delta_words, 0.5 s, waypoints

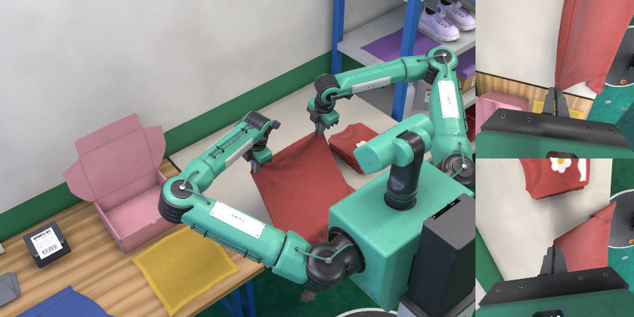R 174 1227 1408, -9 99 13, 57 16 -80, 4. L -55 1228 1247, -9 99 13, 57 16 -81, 3. Base. Camera 2243, -6 69 73, 100 9 0

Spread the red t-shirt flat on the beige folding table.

R left 28 down 51 away 43 tipnear 3 tipright 2 close 4 L left 27 down 52 away 42 tipnear 2 tipright 2 close 3 B500500500
